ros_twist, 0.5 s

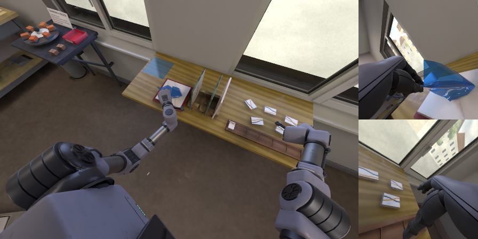R 806 -288 150, 24 -27 -93, 88 -34 32, 96, tips 15 -12 123, 26 105 124, 5 106 125, -16 106 122, -40 102 103. L 514 450 126, 37 55 -75, -38 -65 -66, 0, tips 13 -41 126, 21 -52 126, 5 -43 70, -11 -40 62, -27 -38 56. Base. Camera 204 42 797, 31 29 -91, 68 -73 0

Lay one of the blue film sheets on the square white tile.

right_twist: {linear: {x: 0.000, y: 0.000, z: 0.000}, angular: {x: 0.00, y: 0.00, z: 0.00}}
right_gripper: {position: 0.096}
right_thumb: {thumb_x: 0.000, thumb_y: 0.000, thumb_z: 0.000}
right_index: {index_x: 0.000, index_y: 0.000, index_z: 0.000}
right_middle: {middle_x: 0.000, middle_y: 0.000, middle_z: 0.000}
right_ring: {ring_x: 0.000, ring_y: 0.000, ring_z: 0.000}
right_little: {little_x: 0.000, little_y: 0.000, little_z: 0.000}
left_twist: {linear: {x: -0.042, y: -0.014, z: -0.120}, angular: {x: 0.02, y: -0.05, z: 0.00}}
left_gripper: {position: 0.000}
left_thumb: {thumb_x: 0.000, thumb_y: 0.000, thumb_z: 0.000}
left_index: {index_x: 0.000, index_y: 0.000, index_z: 0.000}
left_middle: {middle_x: 0.000, middle_y: 0.000, middle_z: 0.000}
left_ring: {ring_x: 0.000, ring_y: 0.000, ring_z: 0.000}
left_little: {little_x: 0.000, little_y: 0.000, little_z: 0.000}
cmd_vel: {linear: {x: 0.000, y: 0.000}, angular: {z: 0.000}}
